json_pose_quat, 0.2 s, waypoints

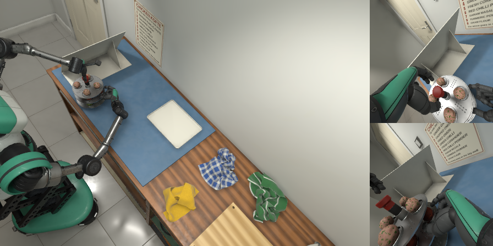R 586 104 105, -45 86 -25, 89 46 0, 30, tips 15 15 125, 15 78 126, 6 44 74, -10 40 66, -21 39 60. L 532 153 245, 2 3 -100, -37 -93 -4, 56, tips 15 -12 124, 24 -82 126, 6 -83 125, -10 -40 66, -21 -39 60. Base. Camera 226 -820 1354, 42 31 -85, 74 -65 13
{"right": {"position": [0.586, 0.104, 0.105], "rotation": [0.523, -0.410, -0.677, -0.315], "gripper": 0.030, "thumb": [0.015, 0.015, 0.125], "index": [0.015, 0.078, 0.126], "middle": [0.006, 0.044, 0.074], "ring": [-0.010, 0.040, 0.066], "little": [-0.021, 0.039, 0.060]}, "left": {"position": [0.532, 0.153, 0.245], "rotation": [0.018, -0.982, 0.189, -0.006], "gripper": 0.056, "thumb": [0.015, -0.012, 0.124], "index": [0.024, -0.082, 0.126], "middle": [0.006, -0.083, 0.125], "ring": [-0.010, -0.040, 0.066], "little": [-0.021, -0.039, 0.060]}, "base": [0.000, 0.000, 0.000]}

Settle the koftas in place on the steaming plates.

{"right": {"position": [0.582, 0.112, 0.105], "rotation": [0.524, -0.409, -0.677, -0.315], "gripper": 0.031, "thumb": [0.015, 0.016, 0.125]}, "left": {"position": [0.532, 0.153, 0.246]}, "base": [0.000, 0.001, 0.000]}
